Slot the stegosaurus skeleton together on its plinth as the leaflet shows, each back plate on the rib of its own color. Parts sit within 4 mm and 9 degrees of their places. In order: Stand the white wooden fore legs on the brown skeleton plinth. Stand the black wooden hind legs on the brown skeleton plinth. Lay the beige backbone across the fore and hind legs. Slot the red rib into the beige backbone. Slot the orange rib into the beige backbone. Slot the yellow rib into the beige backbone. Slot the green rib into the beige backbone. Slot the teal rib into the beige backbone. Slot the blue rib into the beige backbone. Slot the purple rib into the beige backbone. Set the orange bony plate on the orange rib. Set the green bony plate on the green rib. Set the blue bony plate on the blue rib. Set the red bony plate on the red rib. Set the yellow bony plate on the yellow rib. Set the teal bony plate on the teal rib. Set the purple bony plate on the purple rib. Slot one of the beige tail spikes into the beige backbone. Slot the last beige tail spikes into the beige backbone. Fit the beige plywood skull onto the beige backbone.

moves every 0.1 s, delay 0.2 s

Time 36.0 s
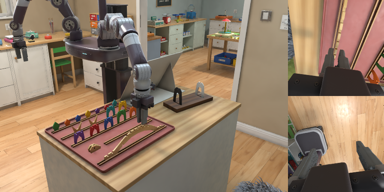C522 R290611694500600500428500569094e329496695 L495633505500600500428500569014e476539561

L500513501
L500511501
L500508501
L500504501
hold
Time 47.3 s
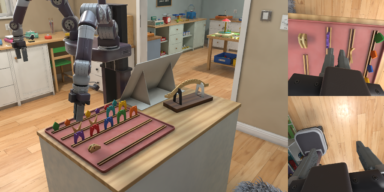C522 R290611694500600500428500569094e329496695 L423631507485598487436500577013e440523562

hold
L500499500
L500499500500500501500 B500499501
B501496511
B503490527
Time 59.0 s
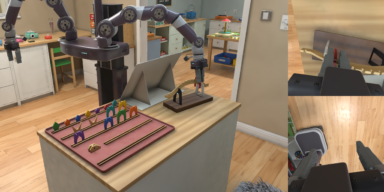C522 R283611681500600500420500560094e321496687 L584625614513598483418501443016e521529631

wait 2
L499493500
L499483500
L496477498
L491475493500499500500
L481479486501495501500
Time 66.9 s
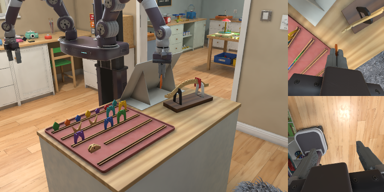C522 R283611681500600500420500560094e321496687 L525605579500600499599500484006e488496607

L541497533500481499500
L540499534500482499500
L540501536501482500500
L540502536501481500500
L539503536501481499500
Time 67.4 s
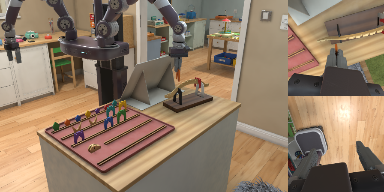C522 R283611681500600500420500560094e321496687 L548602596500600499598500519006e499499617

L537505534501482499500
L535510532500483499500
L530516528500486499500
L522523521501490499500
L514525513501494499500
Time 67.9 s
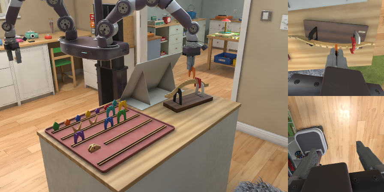C522 R283611681500600500420500560094e321496687 L568606615499600499586501551006e511509626

L506521506
L501514502
L500506501
L499501500
hold
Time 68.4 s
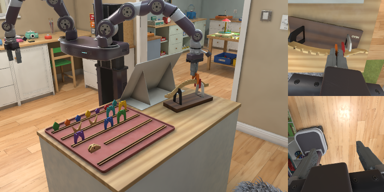C522 R283611681500600500420500560094e321496687 L574616620500600500582500557006e518519629

hold
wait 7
L498499500
hold
hold
hold
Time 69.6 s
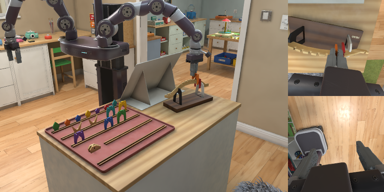C522 R283611681500600500420500560094e321496687 L574617620500600500582500557006e518520629

L500501500
L500504499500500499500
L500505499
L499505500
L499507500
L499508500
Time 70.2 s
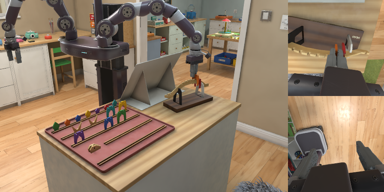C522 R283611681500600500420500560094e321496687 L574619619501600500582499557006e518521629

L500508500
L500508500
hold
hold
L499501500
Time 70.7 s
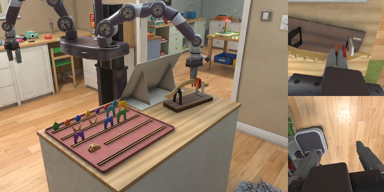C522 R283611681500600500420500560094e321496687 L574623619501600500582499557006e519524628

hold
L499501500500500500510
L499501500500500500508
hold
hold
hold
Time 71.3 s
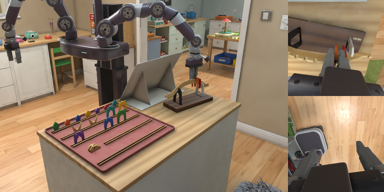C522 R283611681500600500420500560094e321496687 L574624619501600500582499557014e519524629

hold
L499497500
L499488500
L498479499
L493476495500501500500
L485476489500503500500
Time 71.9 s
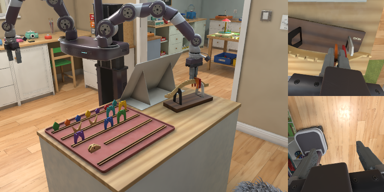C522 R283611681500600500420500560094e321496687 L574621619501600500582499557014e519522629

L475481480500509501500
L468486474500514501500
L466490473500517501500
L466493473500518501500
L466494473500518500500
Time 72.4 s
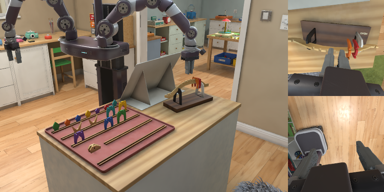C522 R283611681500600500420500560094e322496687 L564611611501600500589499546014e511510625

L466494473500518501500
L465494473500518501500
L465494473500518501500
L466494475500518501500
L466494475499518501500
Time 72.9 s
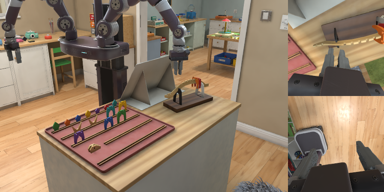C522 R283611681500600500420500560094e322496687 L545607596502600500599498513014e500501616

L464495476499519501500
L463496478500519501500
L462496480500518501500
L461496482500518501500
L459497485500518501500
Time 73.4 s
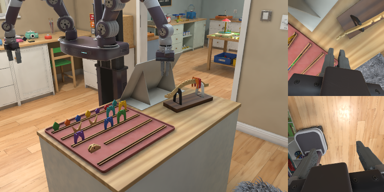C522 R283611681500600500420500560094e322496687 L525604583501600500598499478014e488495610

L458498488500518501500
L458499491500518501500
L457500494500518501500
L454501499499516501500
L451504504499514501500
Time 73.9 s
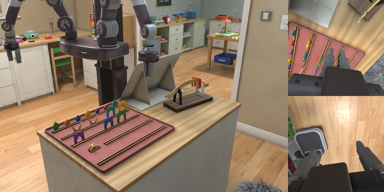C522 R283611681500600500420500560094e322496687 L503603575501600500584499447014e476490606

L456512507500508501500
L462521508
L474529506
L484534504
L490535503
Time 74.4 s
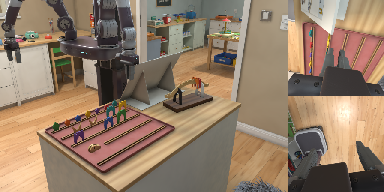C522 R283611681500600500420500560094e322496687 L478609577501600500572499431014e465489604

L494533502
L496531501
L498529501
L499524501
L500518501
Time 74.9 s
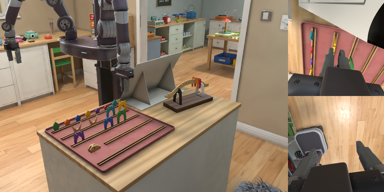C522 R283611681500600500420500560094e321496687 L473627578500600500572500431014e468502592

L500509501
hold
hold
hold
hold
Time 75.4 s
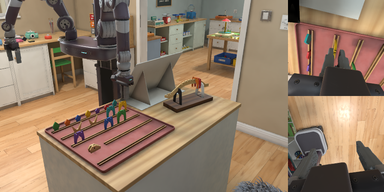C522 R283611681500600500420500560094e321496687 L473635578500600500572500431014e469509588

L501500501
hold
L501499501
L501499501
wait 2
Re500500501 L500505501e499506502
Re499500500 L499511502500501500500e498512502
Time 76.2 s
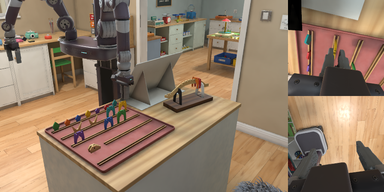C522 R283611681500600500420500560094e321496687 L473635579500600500572500431014e470509588

Re498500500 L499513501e499514501
Re498499500 L500513501e500513500
Re498499500 L501512501e500512500
Re498499500 L501509500e500509500
L500504500
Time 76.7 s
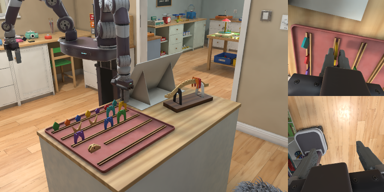C522 R283611681500600500420500560094e321496687 L473642579500600500572500430014e469515588

L500501501
hold
hold
Re499500500 L500499501500500500486e497501505
hold
hold
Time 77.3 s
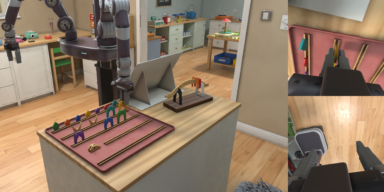C522 R283611681500600500420500560094e321496687 L473644579500600500572500430014e469518588

hold
hold
hold
L501498500
Re501500500 L501488500e500489500
Re502500500 L500476501e499477502
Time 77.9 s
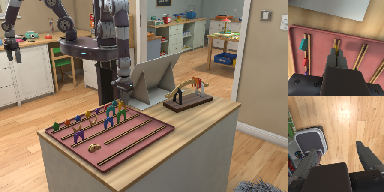C522 R283611681500600500420500560094e320496687 L473644579500600500572500430006e469518589

L501466500
L502459500
L503455499
L505453499
L510453498
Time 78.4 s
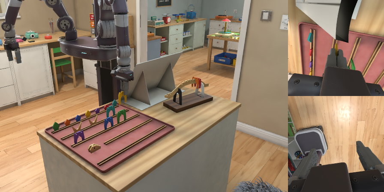C522 R283611681500600500420500560094e321496687 L473627579501600499572499430006e467505594

L515456496
L524466494501498500500
L533476492501496500500
L541488492501491500500
L545498494500485500500
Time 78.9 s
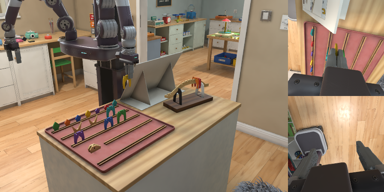C522 R283611681500600500420500560094e321496687 L482604577500600499573499432006e464489609

L547502498500482499500
L546502503500482499500
L544501508500482499500
L543501512500482498500
L542502516500482498500
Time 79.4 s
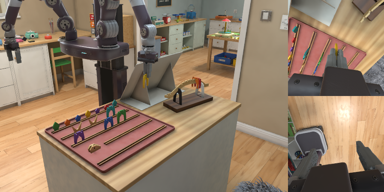C522 R283611681500600500420500560094e321496687 L506603575499600500590501456006e476492608

L542502519500481499500
L540502521501481499500
L538502523501482499500
L537501525500482499500
L536501527500482499500
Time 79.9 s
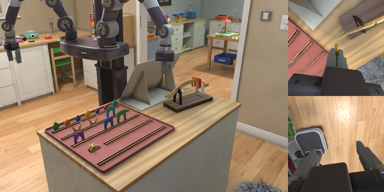C522 R283611681500600500420500560094e321496687 L529605585500600500599500490006e488497611

L536501528500481499500
L535502528501481499500
L535502528501482499500
L535502528500482499500
L534503528500481499500
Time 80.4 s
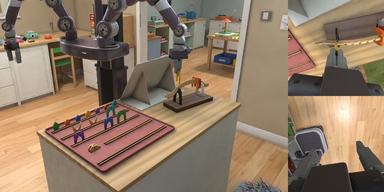C522 R283611681500600500420500560094e321496687 L548606600499600500597501525006e500502618

L534505528501482499500
L531512526501485499500
L526517522500489499500
L516518513500494499500
L507516506
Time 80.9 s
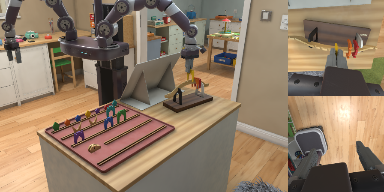C522 R283611681500600500420500560094e321496687 L566610614499600500584501554006e511511626

L502509502
hold
hold
hold
hold
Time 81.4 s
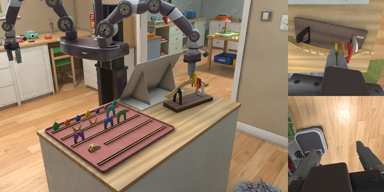C522 R283611681500600500420500560094e321496687 L570616616500600500583500556006e515518627

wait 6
L498499499
hold
hold
hold
L499503501
L499506501500499500500
